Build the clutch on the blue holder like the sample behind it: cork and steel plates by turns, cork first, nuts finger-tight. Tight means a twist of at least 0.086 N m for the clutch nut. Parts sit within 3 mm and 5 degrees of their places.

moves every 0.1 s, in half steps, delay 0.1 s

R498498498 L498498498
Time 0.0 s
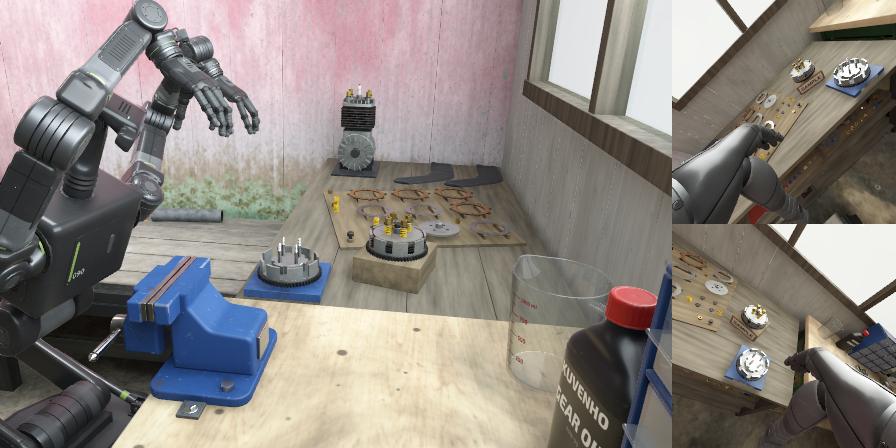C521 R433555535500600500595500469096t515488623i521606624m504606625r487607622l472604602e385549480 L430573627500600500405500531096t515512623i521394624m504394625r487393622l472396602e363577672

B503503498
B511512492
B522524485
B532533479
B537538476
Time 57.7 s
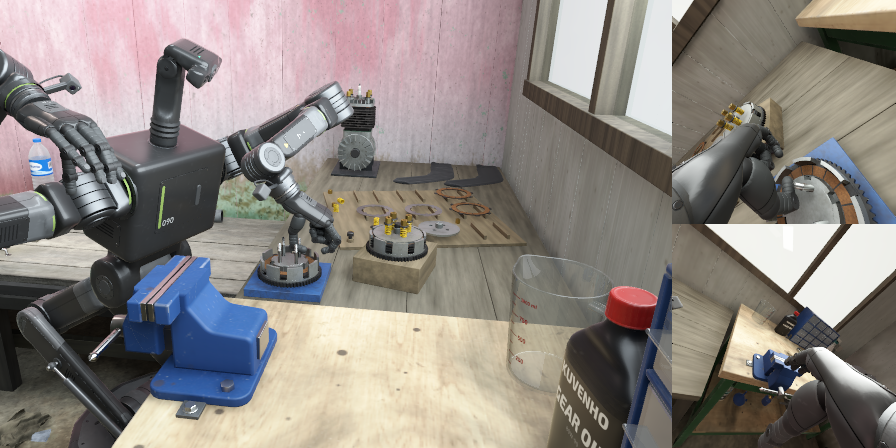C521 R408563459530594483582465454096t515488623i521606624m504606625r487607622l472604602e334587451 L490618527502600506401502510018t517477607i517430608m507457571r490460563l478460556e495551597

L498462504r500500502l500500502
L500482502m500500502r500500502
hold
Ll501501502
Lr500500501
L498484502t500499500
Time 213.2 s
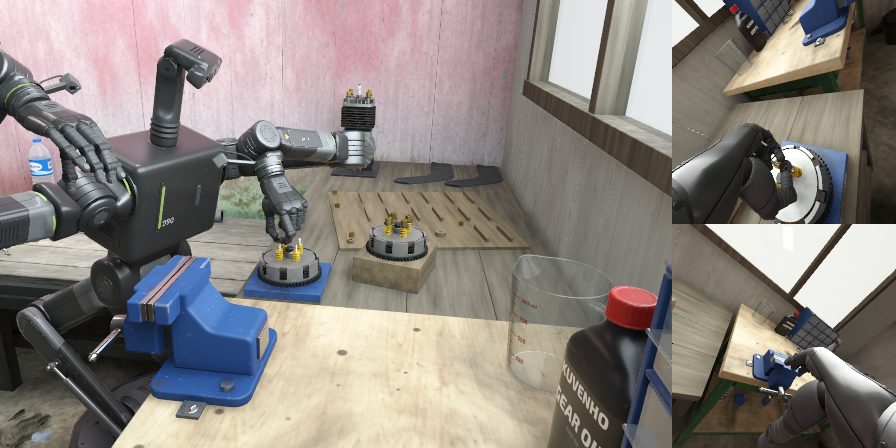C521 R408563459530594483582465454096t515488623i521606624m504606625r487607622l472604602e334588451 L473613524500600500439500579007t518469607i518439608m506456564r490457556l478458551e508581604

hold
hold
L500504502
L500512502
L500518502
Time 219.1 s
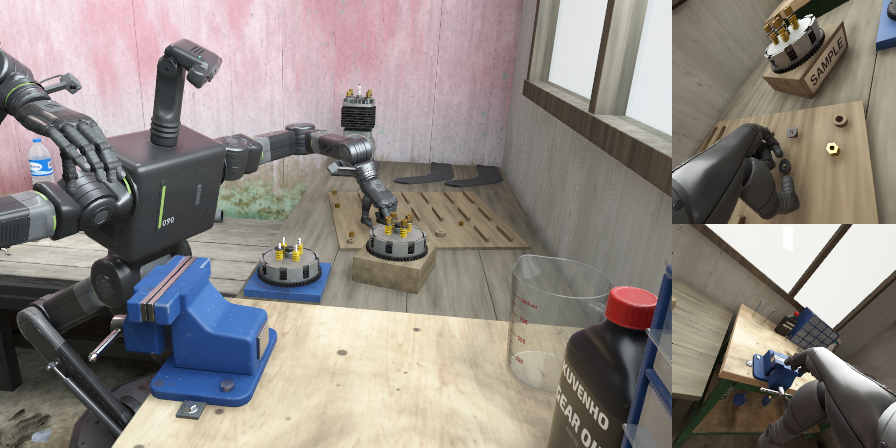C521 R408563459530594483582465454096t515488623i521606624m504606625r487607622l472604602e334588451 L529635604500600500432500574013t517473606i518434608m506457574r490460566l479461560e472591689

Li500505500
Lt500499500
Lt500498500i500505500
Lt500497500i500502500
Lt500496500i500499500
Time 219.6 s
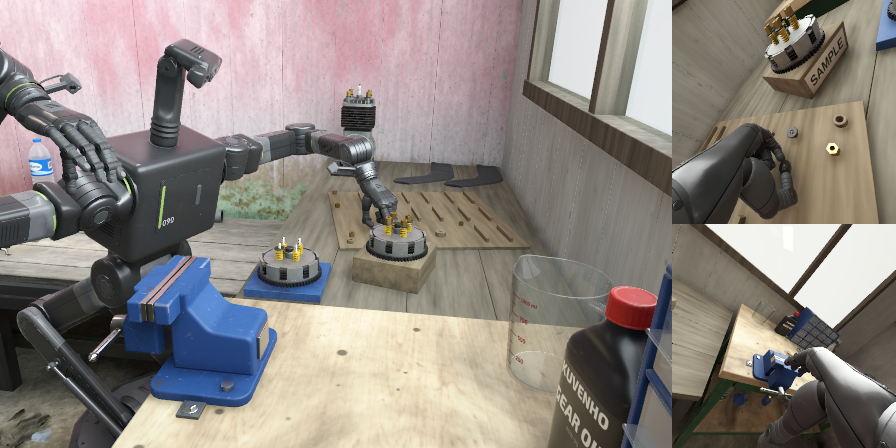C521 R408563459530594483582465454096t515488623i521606624m504606625r487607622l472604602e334588451 L529635604500600500432500574007t517470606i518439608m506457574r490460566l479461560e472591689

Lt500499499i500502499
L500500500t501498498i501505498m500500497r500500498l500499498
L500496500r500500497l501500497
L500488500t501497499i501505498m500500497r500500497l501500497
L496480492m500500497r500500497l501499497
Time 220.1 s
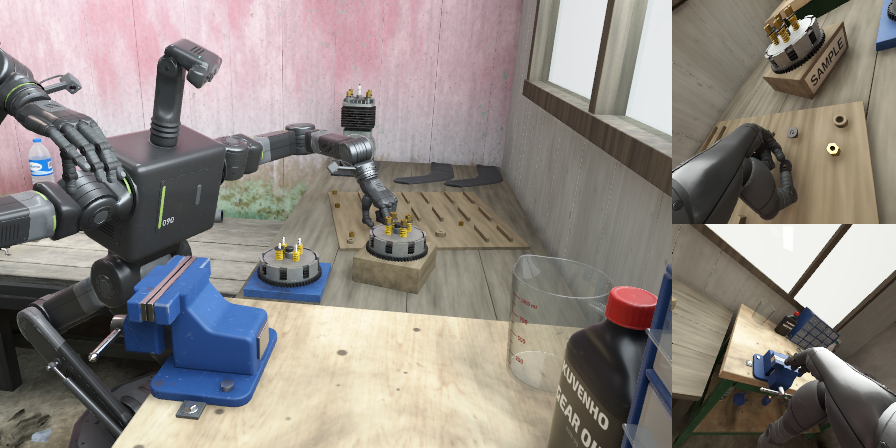C521 R408563459530594483582465454096t515488623i521606624m504606625r487607622l472604602e334588451 L529635604500600500432500574007t518469606i518439608m506456571r490460563l479461557e473591689

L487472481m500500497r500500497l501500498
L474468461500502500500m500500497r500500497l500500498
L459468440m500500497r500500497l500500498
L448468418500504500500e552504462
L442466410t499496498m500500497r500499498l500499498
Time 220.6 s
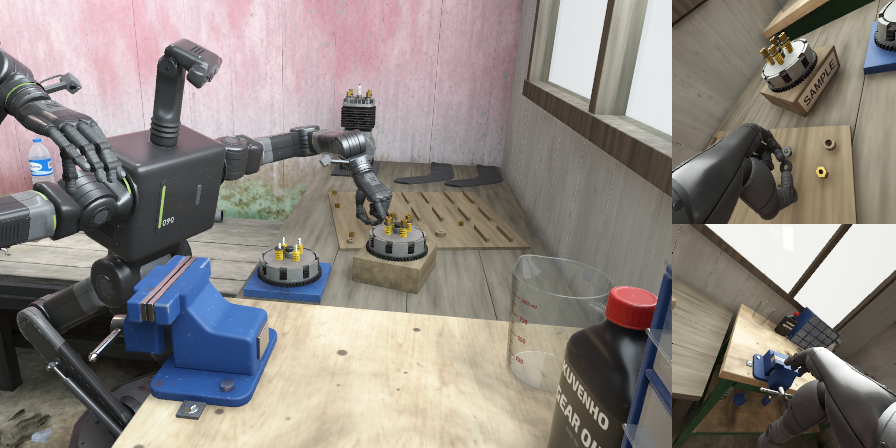C521 R408563459530594483582465454096t515488623i521606624m504606625r487607622l472604602e334588451 L522628592500600500433500575007t518469607i518439608m506456567r490460559l479460554e479593684

L440464405502504500500
L436466403
L438468403500504500500t500496497m500499498r499499499l500499499
L438468405
L438470405498504500500
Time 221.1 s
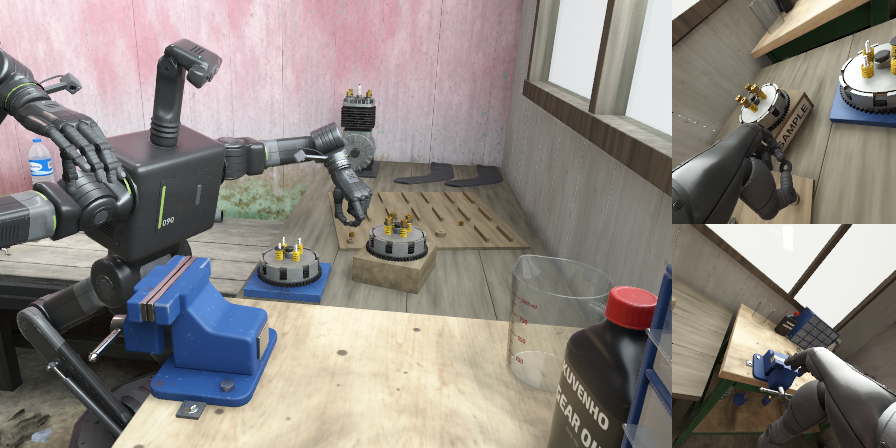C521 R408563459530594483582465454096t515488623i521606624m504606625r487607622l472604602e334588451 L506620568500600500436500576007t517469607i518439608m506456563r490459557l478459552e498593663

L436472405r500499499e557478383
L436474403500504500500
L436476405500504500500
L438478407
L440480411500504500500
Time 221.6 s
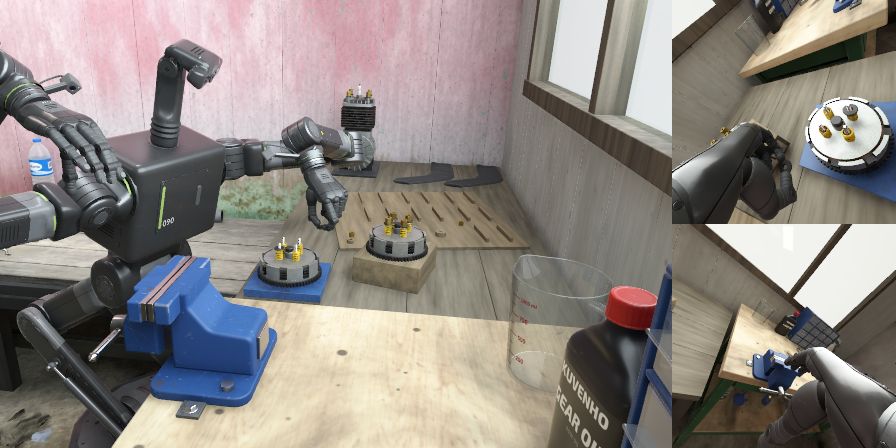C521 R408563459530594483582465454096t515488623i521606624m504606625r487607622l472604602e334588451 L492614546500600500438500578007t517469607i518439608m506455563r490458557l478459551e508588639

L449486424
L462498446e501488428
L479504469e498492460
L491502488498500500500
hold
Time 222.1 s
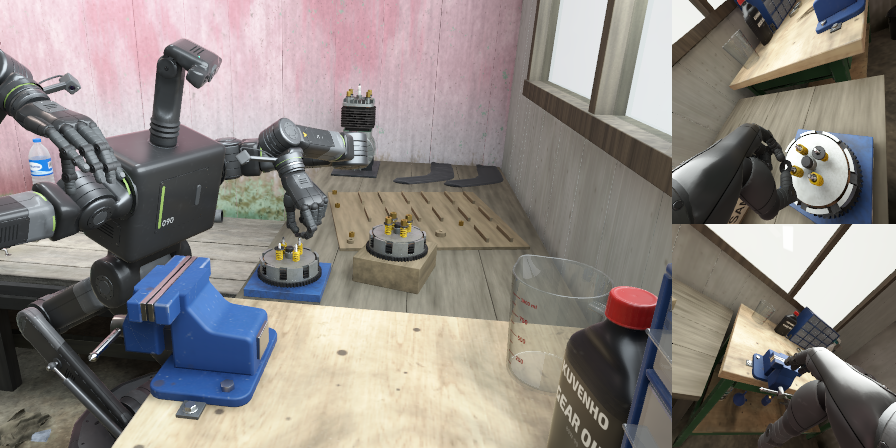C521 R408563459530594483582465454096t515488623i521606624m504606625r487607622l472604602e334587451 L483613531500600500439500579007t517469607i518439608m506455563r490458557l478459551e509584616

hold
hold
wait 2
L498498504
L498498506
hold
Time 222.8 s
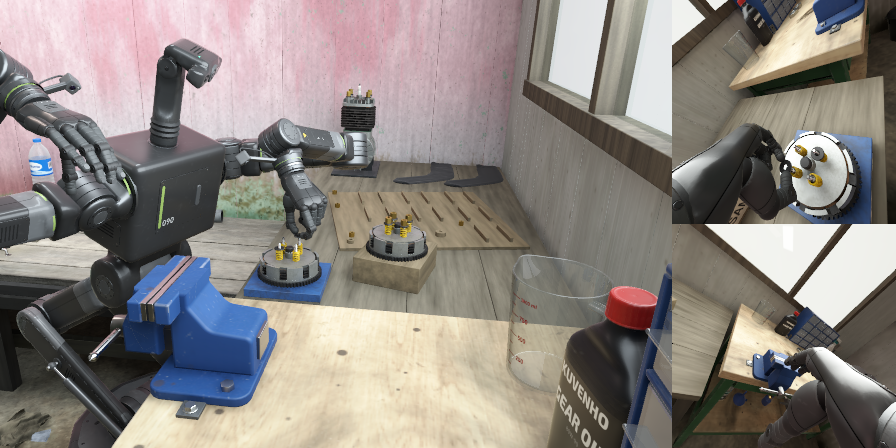C521 R408563459530594483582465454096t515488623i521606624m504606625r487607622l472604602e334588451 L483613532500600500439500579007t517469607i518439608m506455563r490458557l478459551e510584616

hold
hold
L500506502
L500512502
L500518502
L500518502
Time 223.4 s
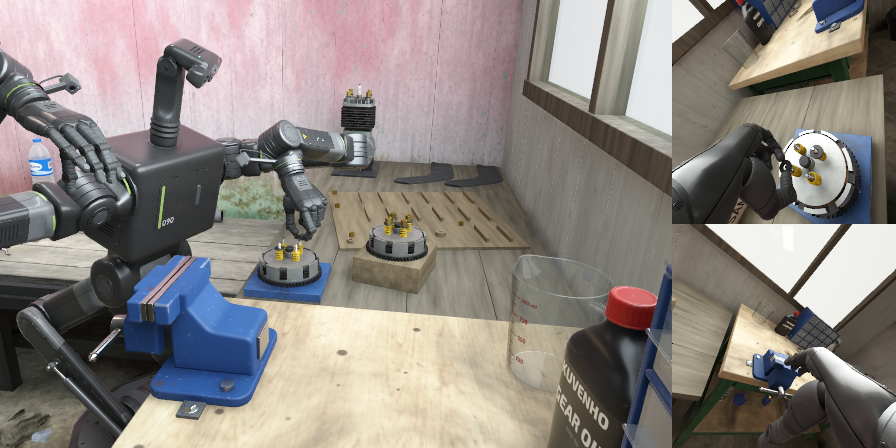C521 R408563459530594483582465454096t515488623i521606624m504606625r487607622l472604602e334588451 L483615532500600500439500579007t517469607i518439608m506455563r490458557l478459551e510585617

L500512502
hold
hold
L498500502t500497498i500504499
Lt500499500i500501500
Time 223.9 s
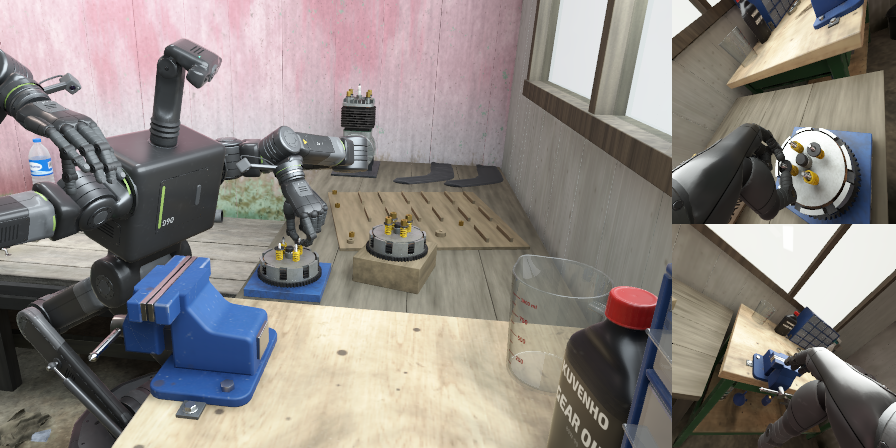C521 R408563459530594483582465454096t515488623i521606624m504606625r487607622l472604602e334588451 L483617532500600500439500579007t517469607i518439608m506455563r490458557l478459551e510587617

L498500504t500501500i500499500
Lt500502500
L500496504t500503500i500498500
L500492504t500505500i500494500m500501503r500501502l500501502
L507480512500504500500t499506501i499492500m500500506
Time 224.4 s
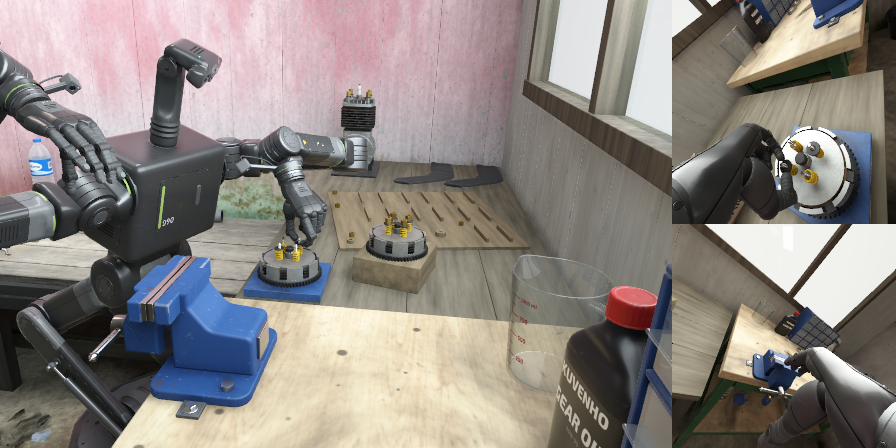C521 R408563459530594483582465454096t515488623i521606624m504606625r487607622l472604602e334588451 L483617532500600500439500579011t517472607i518436608m506456564r490458557l478459552e510587617

L517474525500510500500t499504500m500500506r500501506l501502505
L540482550500518500500i499497499m500500506l500501504
L559500573500526500500t500500499m500501505
L570510587500532500500r500500502l500500502
L570512589500534500500m500500502r500500502e470530631
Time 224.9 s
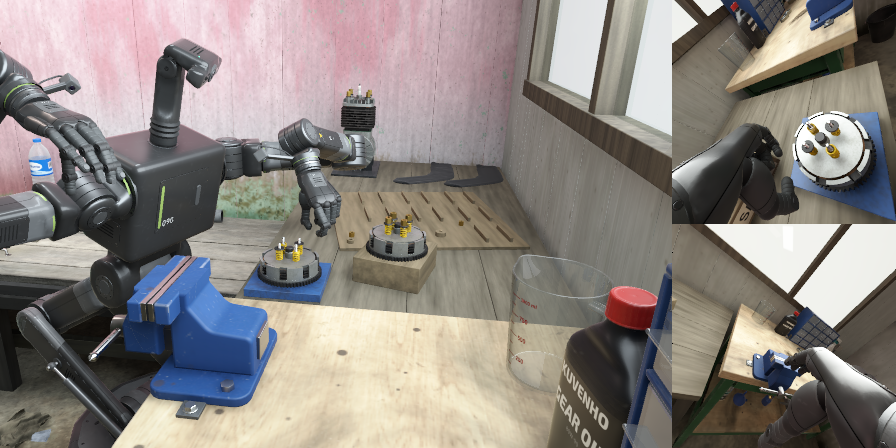C521 R408563459530594483582465454096t515488623i521606624m504606625r487607622l472604602e334588451 L493615545500600500453500588018t517476606i517430607m506457573r490459563l478461557e508590638

L570512587500532500500r500500502l501500502e461520622
L570514587500532500500m500500501r500500502
L570514587500532500500
L572514589500534500500r500501501
L572516589500534500500
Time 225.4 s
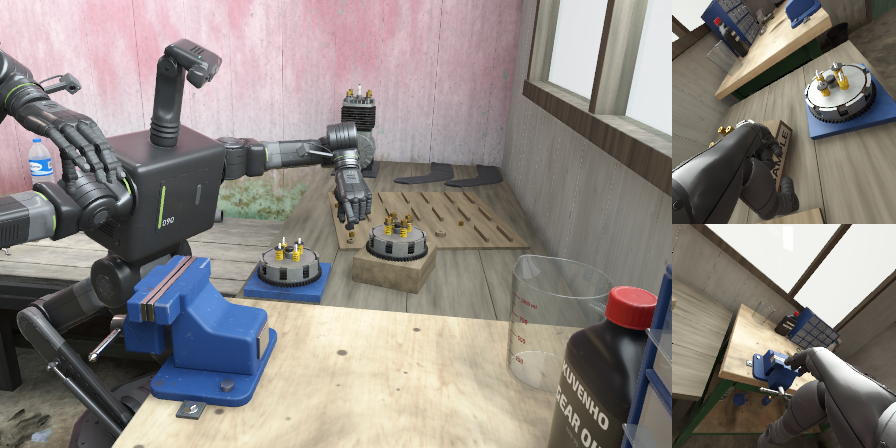C521 R408563459530594483582465454096t515488623i521606624m504606625r487607622l472604602e334588451 L509619564500600500476500597018t517476606i517430607m506457574r490459566l479461559e500594659

L572516589500534500500
L570518587500534498500
L570518585500534498500
L570520587500534498500
L570522585500534500500e496500504
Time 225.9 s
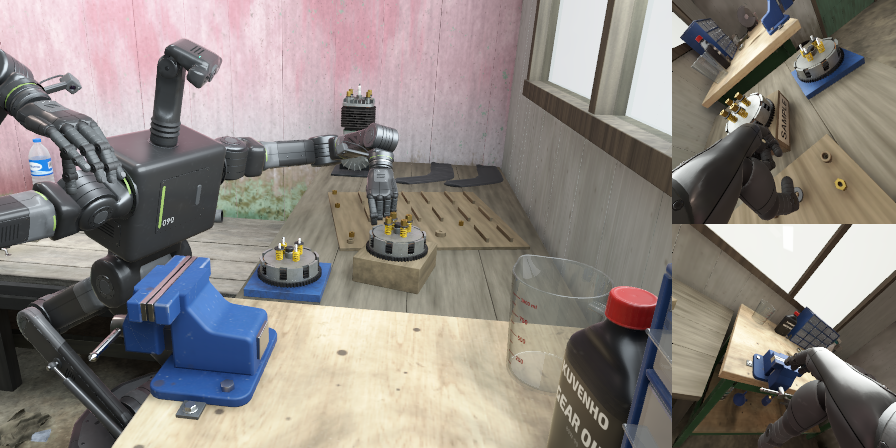C521 R408563459530594483582465454096t515488623i521606624m504606625r487607622l472604602e334588451 L529624587500600500508500600018t517476606i517430607m506457574r490460566l479461559e491597672

L566522581500532500500
L559518573502528498500
L545520556502522498500
L532518539502516500500
L515512519
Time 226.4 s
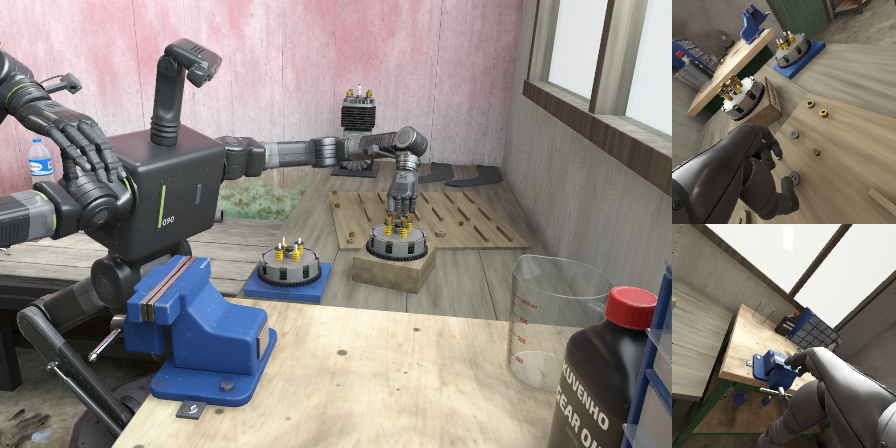C521 R408563459530594483582465454096t515488623i521606624m504606625r487607622l472604602e334588451 L542629603499600500529500596018t517476606i517430607m506457574r490460566l479461559e493598670

L504504508
L498498502500500498500
hold
hold
L498510500
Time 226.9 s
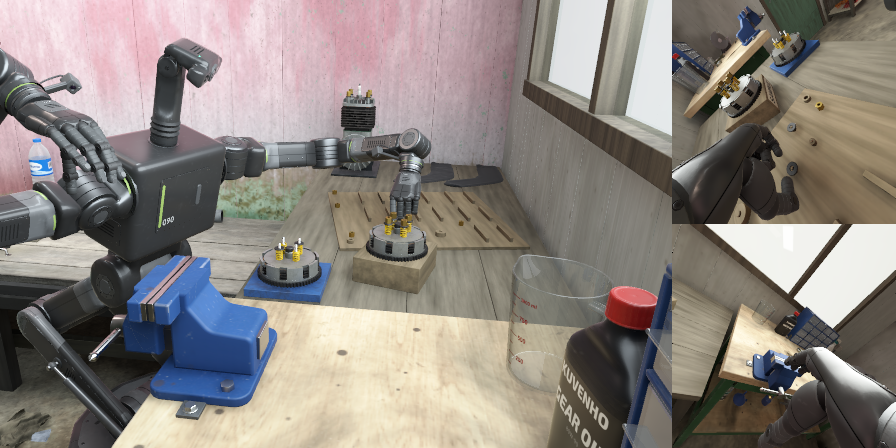C521 R408563459530594483582465454096t515488623i521606624m504606625r487607622l472604602e334588451 L543630604500600500530500595018t517476606i517430607m506457574r490460566l479461559e493598670

L498522500
L498528502
L498522502
L498512500
hold
